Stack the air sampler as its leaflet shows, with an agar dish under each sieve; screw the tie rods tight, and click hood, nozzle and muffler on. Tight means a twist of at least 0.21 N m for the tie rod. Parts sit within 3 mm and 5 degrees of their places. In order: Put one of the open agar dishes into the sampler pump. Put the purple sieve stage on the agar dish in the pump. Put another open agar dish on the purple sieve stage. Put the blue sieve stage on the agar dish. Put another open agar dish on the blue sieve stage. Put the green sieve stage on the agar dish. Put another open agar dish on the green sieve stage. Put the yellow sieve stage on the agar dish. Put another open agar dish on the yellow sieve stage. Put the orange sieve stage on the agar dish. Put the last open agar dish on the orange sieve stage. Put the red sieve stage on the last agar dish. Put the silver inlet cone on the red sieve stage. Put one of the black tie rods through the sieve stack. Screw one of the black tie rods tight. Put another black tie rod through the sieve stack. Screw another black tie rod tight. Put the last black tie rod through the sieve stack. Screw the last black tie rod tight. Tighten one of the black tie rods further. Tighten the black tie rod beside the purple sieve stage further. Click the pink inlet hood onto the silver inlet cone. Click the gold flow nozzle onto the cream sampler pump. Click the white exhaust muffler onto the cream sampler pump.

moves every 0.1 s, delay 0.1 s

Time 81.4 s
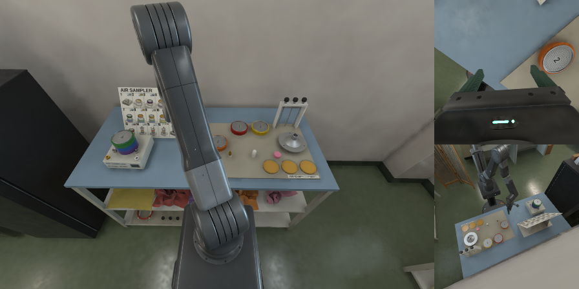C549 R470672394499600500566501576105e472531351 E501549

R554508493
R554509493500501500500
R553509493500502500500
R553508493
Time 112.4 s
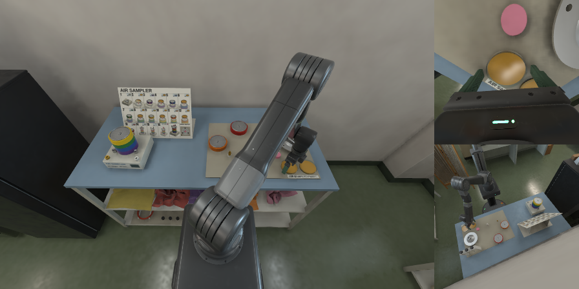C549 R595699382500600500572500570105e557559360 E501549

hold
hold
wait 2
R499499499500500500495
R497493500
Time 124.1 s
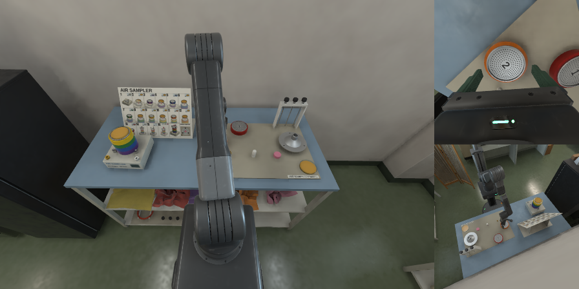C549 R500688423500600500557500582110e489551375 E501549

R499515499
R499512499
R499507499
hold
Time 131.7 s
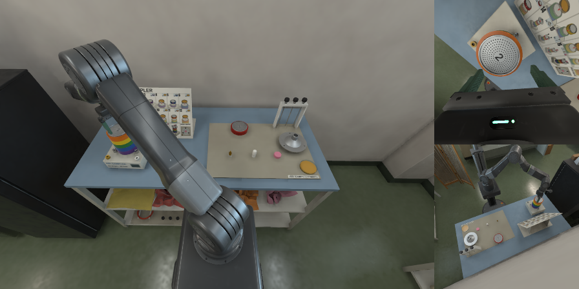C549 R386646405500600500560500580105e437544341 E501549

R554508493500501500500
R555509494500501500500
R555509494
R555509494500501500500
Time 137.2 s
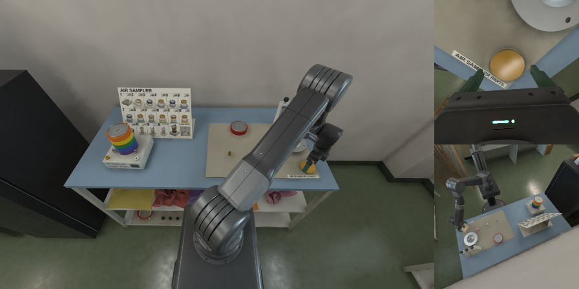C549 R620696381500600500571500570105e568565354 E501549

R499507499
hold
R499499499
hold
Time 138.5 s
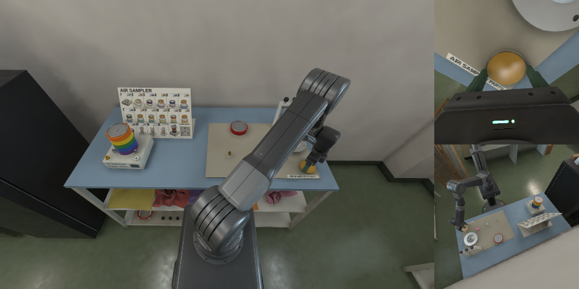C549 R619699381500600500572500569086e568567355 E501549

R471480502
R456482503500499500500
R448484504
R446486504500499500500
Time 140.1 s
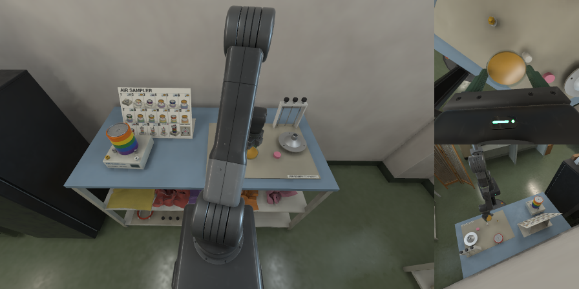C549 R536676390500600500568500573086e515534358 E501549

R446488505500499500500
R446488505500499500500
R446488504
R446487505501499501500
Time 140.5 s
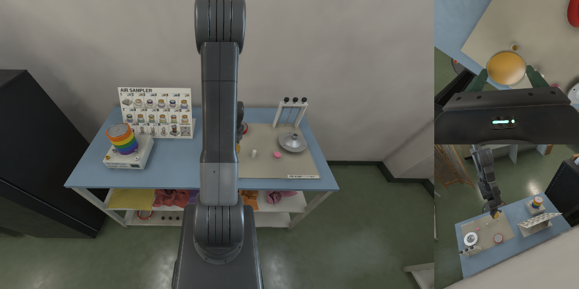C549 R513671392501600500567500574086e499530354 E501549

R446487505
R446487505500499501500
R446488505500498501500
R446488505
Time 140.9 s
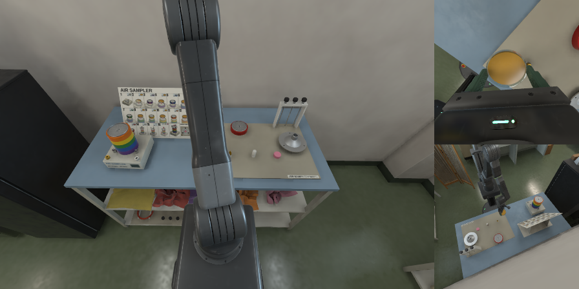C549 R490666394501600500566500575086e486527349 E501549

R447487505500499501500
R447487505
R447488505500499501500
R446488505
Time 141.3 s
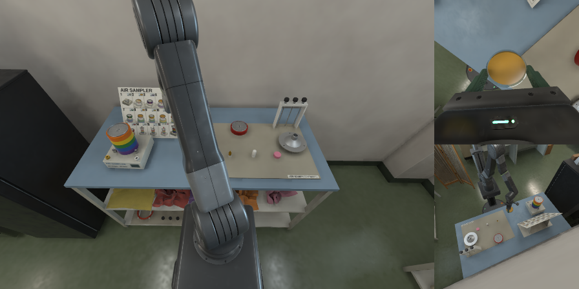C549 R467661396500600500565500576086e475526344 E501549

R446488505500499500500
R447487504
R447487504500498501500
R447488505
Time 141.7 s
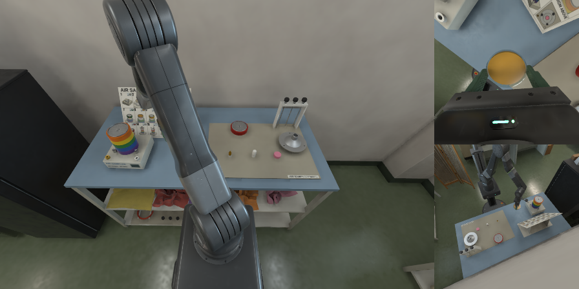C549 R444655399501600500564499577086e465527341 E501549

R447488505
R447487504500499500500
R448487504
R448487504500499501500
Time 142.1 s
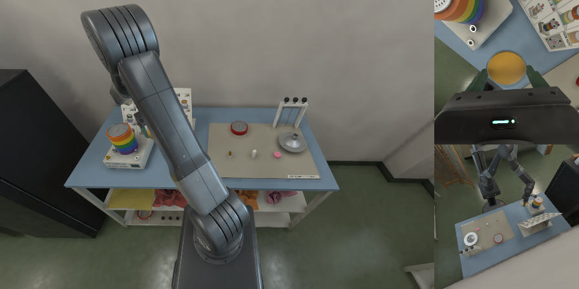C549 R421650401501600500562500578086e455531339 E501549

R448488504500499501500
R447488505
R447488505500499501500
R448489504500498501500
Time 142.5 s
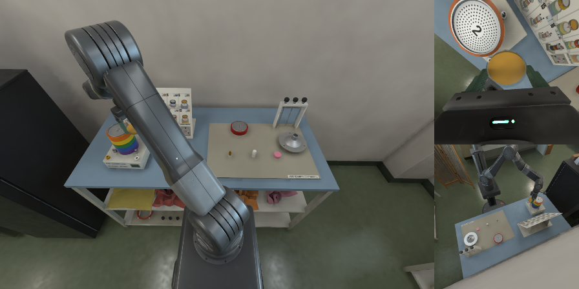C549 R398646403500600500561500579086e445537339 E501549

R450496504
R455504504
R472511502
R488514500
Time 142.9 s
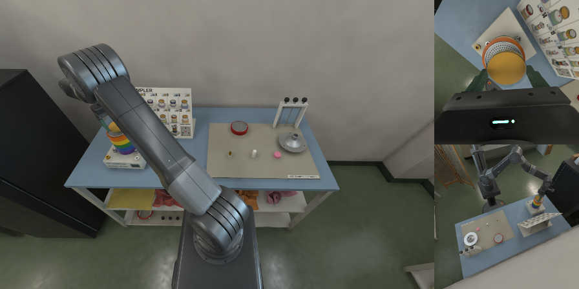C549 R377645405500600500560500580086e434548341 E501549

R498509499
hold
hold
hold
hold
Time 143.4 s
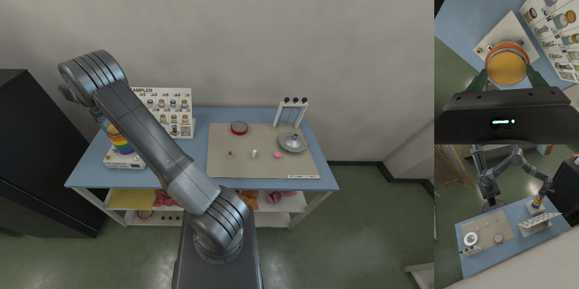C549 R375649405500600500560500580086e431551342 E501549

hold
R502499499
R503499499
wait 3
R501499499
R502501499
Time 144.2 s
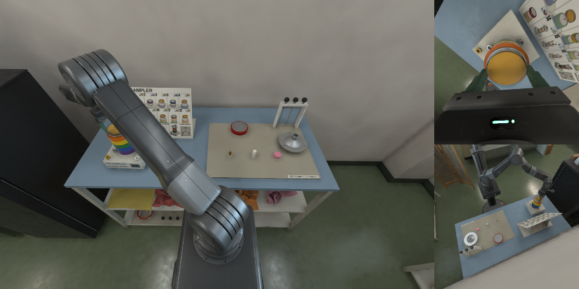C549 R376649405500600500560500580086e431551342 E501549

R502503499
R501503499
R501503499
R501503499
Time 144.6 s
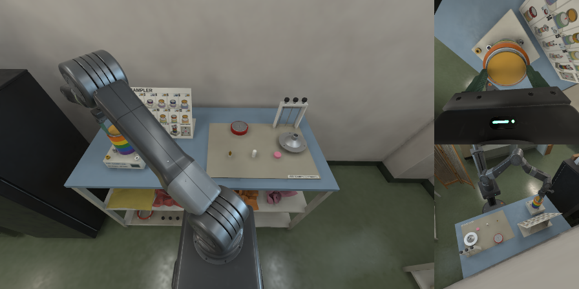C549 R376650405500600500560500580086e431551342 E501549

hold
hold
R501499499
hold
hold
R501499499500500500524
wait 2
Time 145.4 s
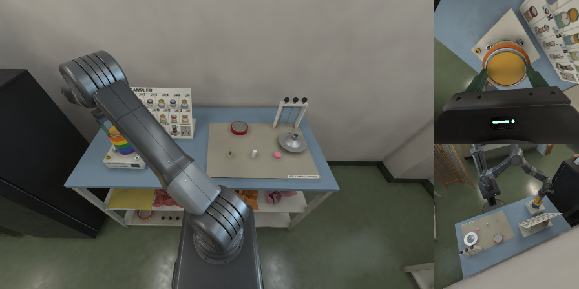C549 R376651405500600500560500580086e431552342 E501549

hold
hold
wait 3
R501488499
R505477500
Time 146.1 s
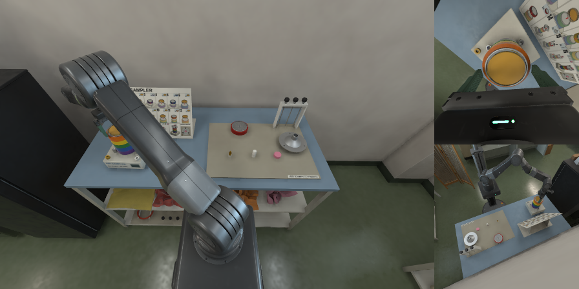C549 R376651405500600500560500580110e431552342 E501549

R518473504
R533477509500499500500
R544488513
R549501514
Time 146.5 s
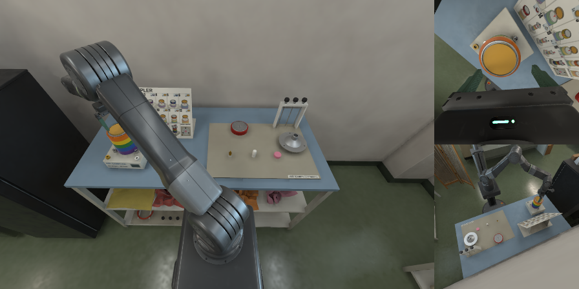C549 R383642408500600500560500580110e437545342 E501549

R550510515
R550513515
R550513514
R550513514
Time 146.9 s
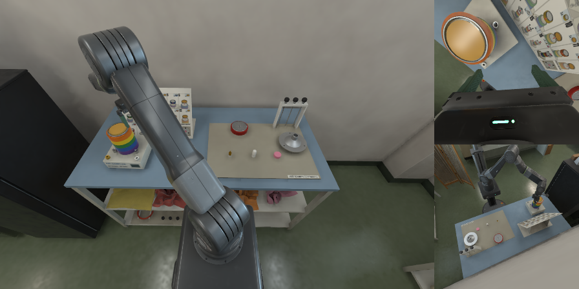C549 R404645414500600500559501580110e446540346 E501549

R550514514
R550514515501499500500
R550514515
R550513514
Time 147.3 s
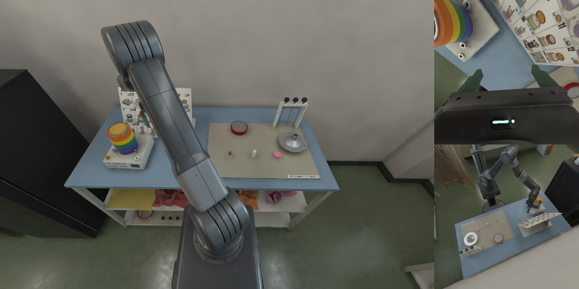C549 R425652421499600500559501581110e455539351 E501549

R550514514500500499500
R550514515
R550514514
R550514514
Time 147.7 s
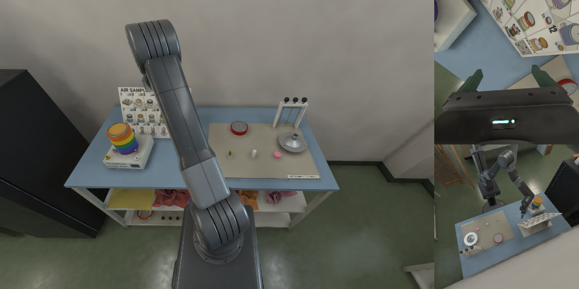C549 R446658428500600500559500581110e464540358 E501549

R550514514
R550513515
R549513515500499500500
R549514515
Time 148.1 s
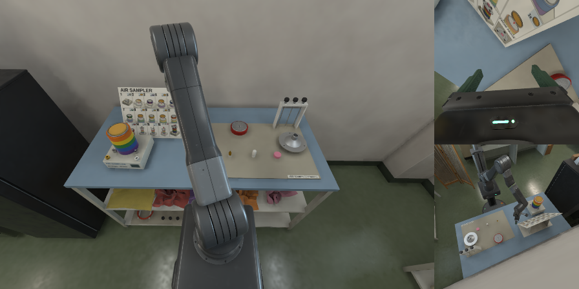C549 R467664434500600500559500581110e474544365 E501549

R550514514
R550514514
R549514515
R549514515
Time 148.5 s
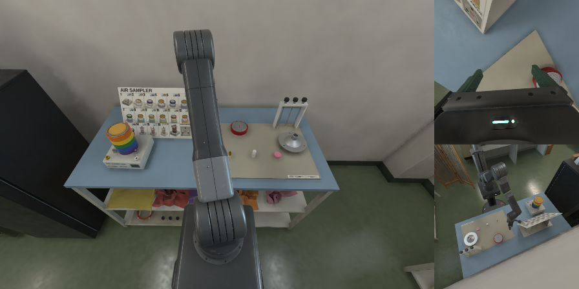C549 R488671441500600499558501582110e484549372 E501549

R550514514
R550514514
R549514515501499500500
R548514515
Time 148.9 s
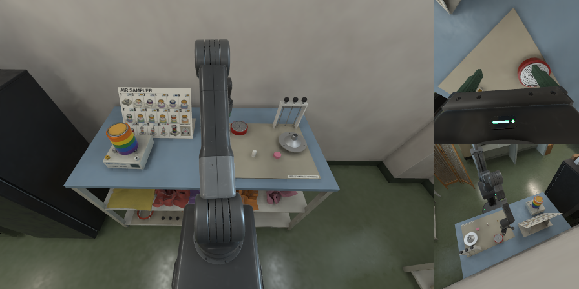C549 R510677447500600499558501582110e496557379 E501549

R546515514
R541516512
R529516508
R516514504
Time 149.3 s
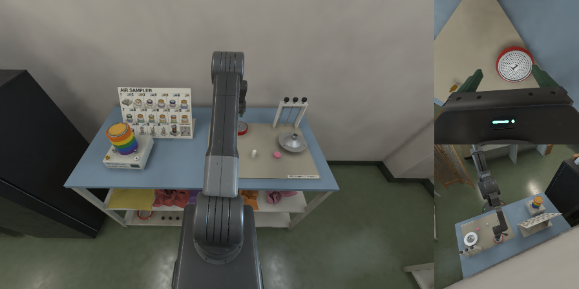C549 R529684454499600500557501582110e507567384 E501549

R506508501
hold
hold
hold
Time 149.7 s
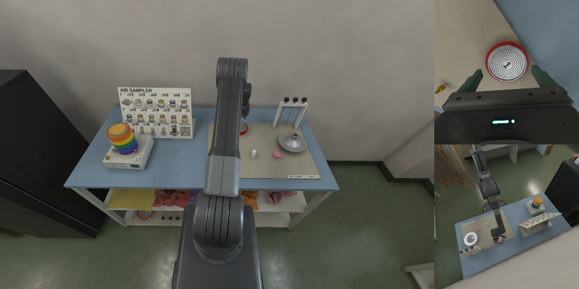C549 R534688455499600500557500582110e510571386 E501549

hold
hold
R498499500
hold
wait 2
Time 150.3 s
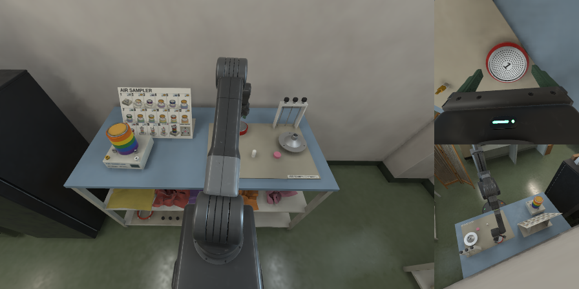C549 R533688455500600500557500582110e510571386 E501549

R500506499
R500513500
R501516500
R501512501
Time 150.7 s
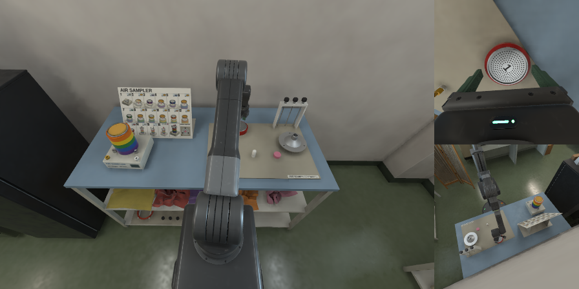C549 R533692455500600500557500582110e510574387 E501549

R500507499
hold
R499499499
hold
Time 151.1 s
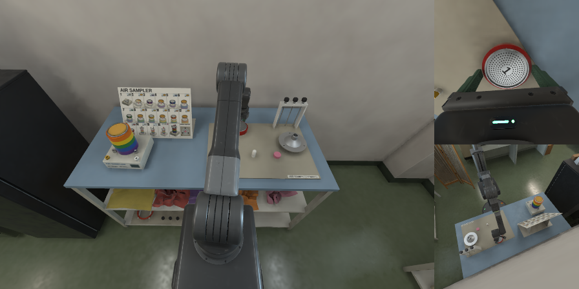C549 R533695456500600500557500582110e510576388 E501549

R500499499500500500478
R500499499
hold
hold
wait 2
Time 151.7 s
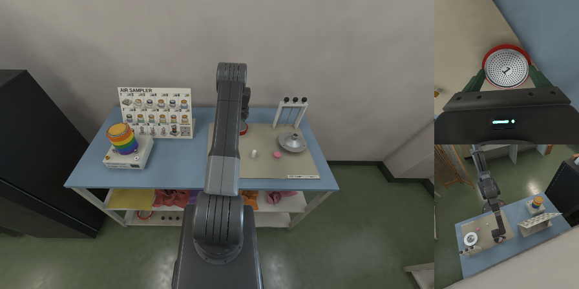C549 R533695456500600500557500582096e510576388 E501549

R499498499
R495490498500500499492
R488480496
R474474491
R461474486
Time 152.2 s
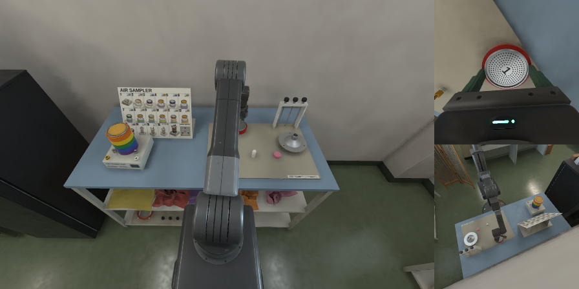C549 R531691455500600500557500582096e508573387 E501549

R453475484
R451477484
R450478484
R450478484500501501500
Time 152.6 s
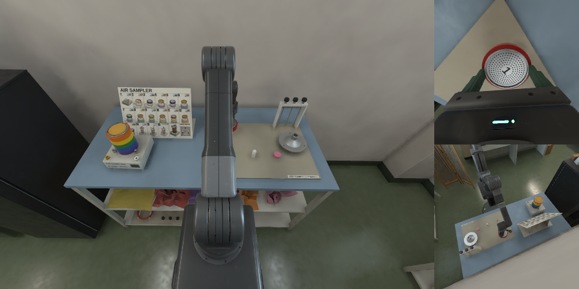C549 R513681449501600500557499582096e497560381 E501549

R451478484
R451479483
R451479483
R451478483
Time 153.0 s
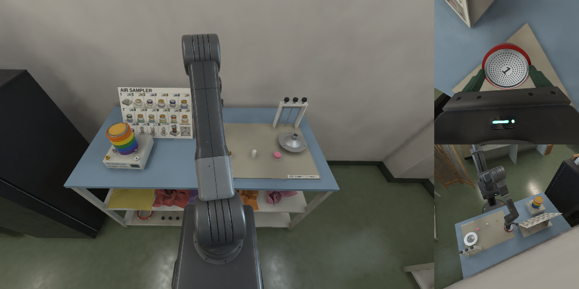C549 R491672442500600500558500582096e486551374 E501549

R451478484
R451478484
R451478484
R452478483
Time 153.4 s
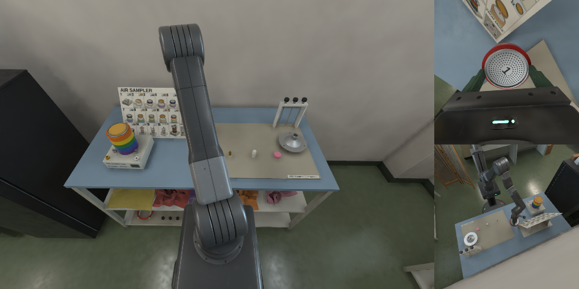C549 R470663436500600500558500582096e475544365 E501549

R452479483500501500500
R452478483
R451478484
R451478484
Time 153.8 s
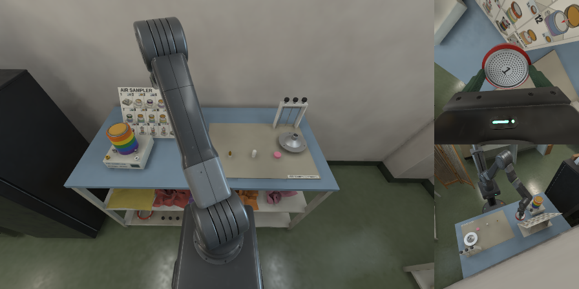C549 R449654429501600500559499581096e466539357 E501549

R452479484
R452478483
R452478483
R452478484
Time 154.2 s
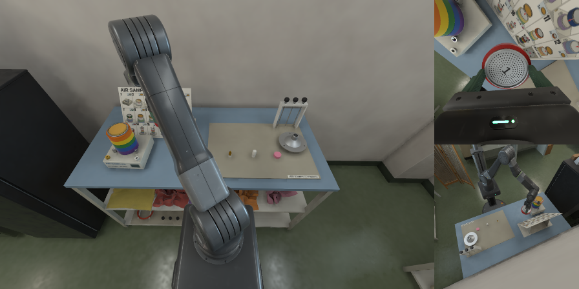C549 R428646422501600500559499581096e457537349 E501549

R452478484500501501500
R452478483
R452479483
R452480484
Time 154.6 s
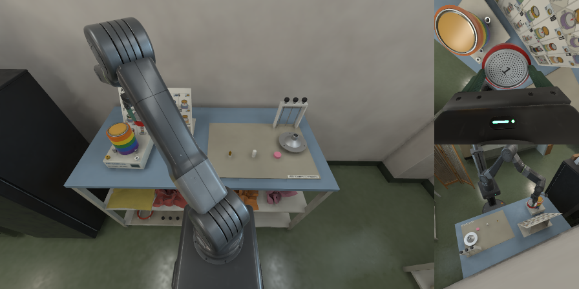C549 R407637415500600500559500580096e449537343 E501549

R450485484
R451493483
R457509485
R467523488
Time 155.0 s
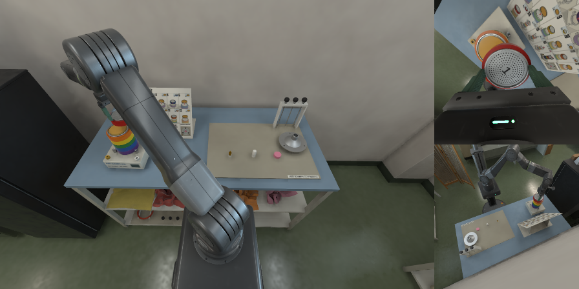C549 R385631409500600500559500580096e440541340 E501549

R482526493
R494520497
R501510499
R502503499500501500500
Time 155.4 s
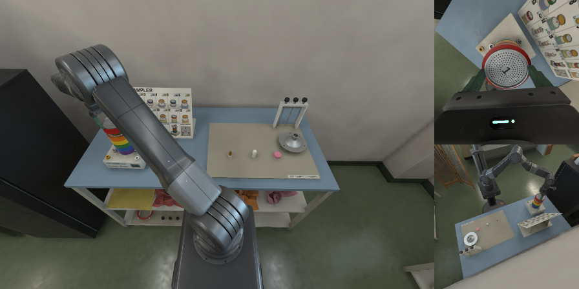C549 R376641406500600500559500580096e433548340 E501549

hold
R501498499500500500500
hold
R501500499
R501503499
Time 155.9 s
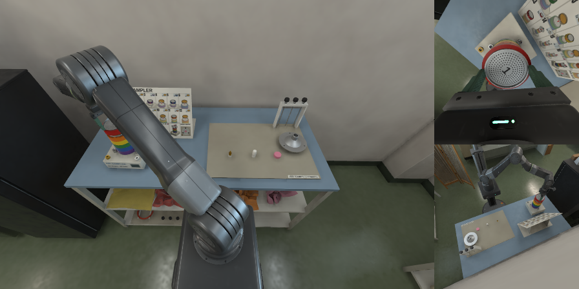C549 R376642406500600500560500580096e433548341 E501549

R501504499
R501503499
R501503499
R501503499
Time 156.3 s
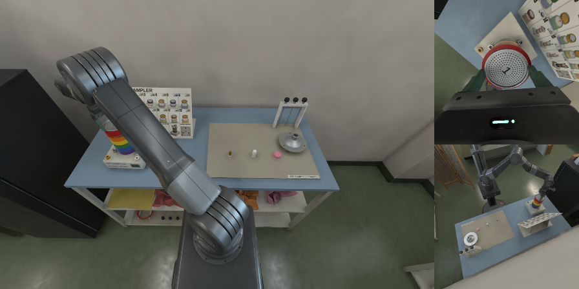C549 R376644406500600500560500580096e432549341 E501549

R501503499
R501503499
hold
hold
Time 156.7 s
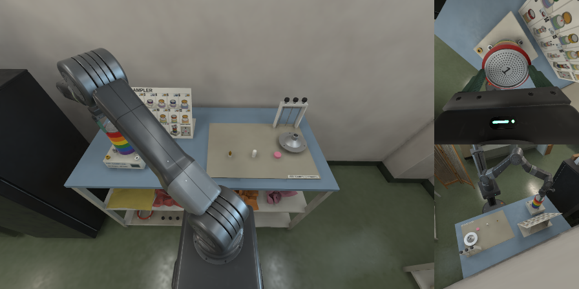C549 R376647406500600500560500580096e432550341 E501549

R501498499
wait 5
R501499499500500500514
R501499499500500500509
hold
hold
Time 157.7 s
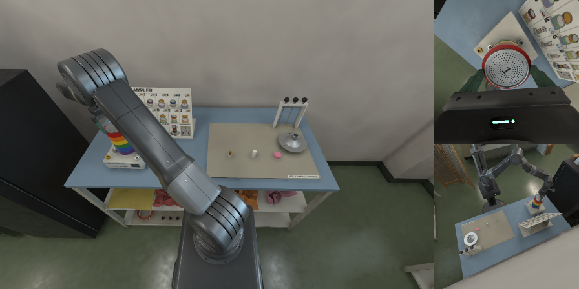C549 R376646406500600500560500580110e432550341 E501549

hold
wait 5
R503499498
hold
hold
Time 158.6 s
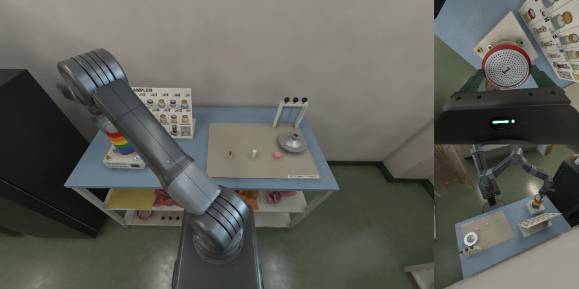C549 R376647405500600500560500580105e432550341 E501549

hold
R503488499
R508478499
R524478501500499500500
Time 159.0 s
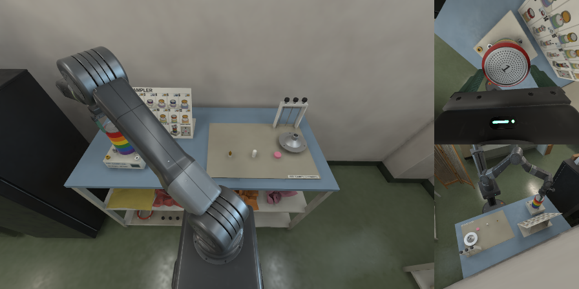C549 R377644405500600500560500580105e432549341 E501549

R541487502500498500500
R552495503
R555502503500499500500
R555507503500498500500
